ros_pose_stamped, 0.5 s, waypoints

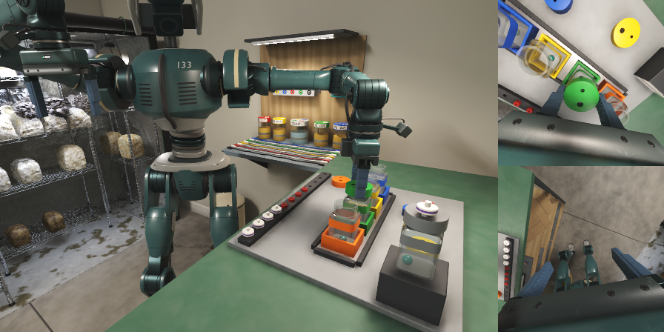R 397 -125 316, 0 0 -100, 0 -100 0, 110. L 378 508 121, 0 -1 -100, 99 -17 0, 57. Base. Camera 973 293 390, -94 -6 -34, -5 100 -3
right_pose: {position: {x: 0.3975, y: -0.1247, z: 0.3161}, orientation: {x: -1.000, y: 0.001, z: 0.000, w: 0.001}}
right_gripper: {position: 0.1100}
left_pose: {position: {x: 0.3785, y: 0.5083, z: 0.1213}, orientation: {x: 0.763, y: 0.646, z: -0.002, w: 0.002}}
left_gripper: {position: 0.0571}
base: {forward: 0.0000, left: 0.0000, turn_left: 0.000}

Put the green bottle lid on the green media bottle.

right_pose: {position: {x: 0.3979, y: -0.1242, z: 0.3161}, orientation: {x: -1.000, y: 0.001, z: 0.000, w: 0.001}}
left_pose: {position: {x: 0.3799, y: 0.5090, z: 0.1197}, orientation: {x: 0.991, y: 0.135, z: 0.005, w: 0.003}}
left_gripper: {position: 0.0514}
base: {forward: 0.0005, left: -0.0003, turn_left: -0.001}
